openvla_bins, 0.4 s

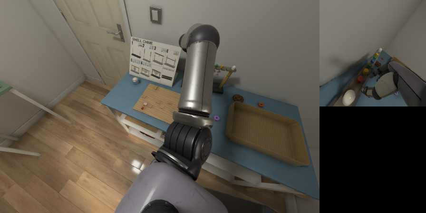R 253 -297 718, 12 22 97, 97 19 -16, 16, tips 13 18 105, 12 58 106, 5 36 58, -9 34 52. Base. Head -55 58. Camera 1490, 0 -53 -85

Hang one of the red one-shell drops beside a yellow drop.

118 165 105 175 137 123 37 128 128 128 128 127 127 128 128 130 128 128 129 128 128 128 128 128
